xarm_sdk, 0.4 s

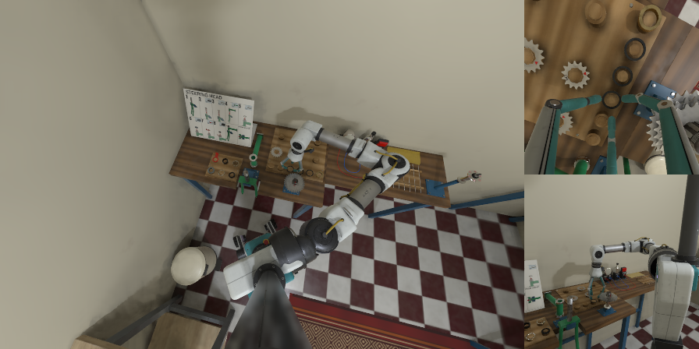R 419 -358 823, -1 0 -100, -73 68 1, 45, tips 0 -29 199, 25 14 200, -25 15 199. Base. Camera 106 -33 1783, 33 -14 -93, -41 -91 0
arm.set_servo_cartesian([419.0, -358.3, 822.7, 179.6, -0.2, -132.9])
arm.set_gripper_position(219)
arm.move_thumb(0.0, -29.3, 199.5)
arm.move_index(24.8, 14.4, 199.6)
arm.move_middle(-24.8, 14.6, 199.3)
base.move(0.0, 0.0, 0.0)

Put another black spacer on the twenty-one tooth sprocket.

arm.set_servo_cartesian([418.8, -358.8, 796.5, 179.9, 0.0, -127.0])
arm.set_gripper_position(218)
arm.move_thumb(0.0, -28.6, 198.6)
arm.move_index(25.1, 14.6, 199.7)
arm.move_middle(-24.6, 14.2, 198.9)
base.move(0.0, 0.1, 0.0)
